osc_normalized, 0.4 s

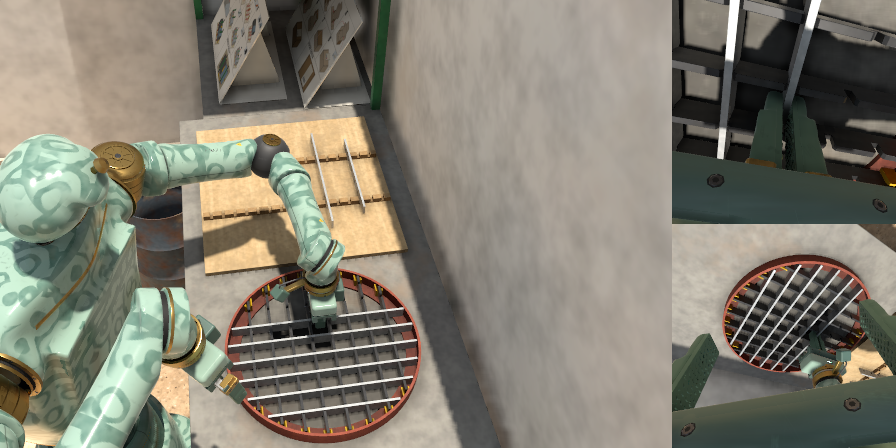R 370 -129 311, 10 26 -96, -89 45 3, 110. L 478 184 24, 0 0 -100, -33 94 0, 5. Base. Camera 612 -595 1176, -9 67 -74, 98 17 3

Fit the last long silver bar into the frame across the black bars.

[0.000, 0.000, 0.000, 0.000, 0.000, 0.000, -1.00, 0.001, 0.005, -0.006, 0.000, 0.000, 0.000, 0.64, 0.000, 0.000, 0.000]
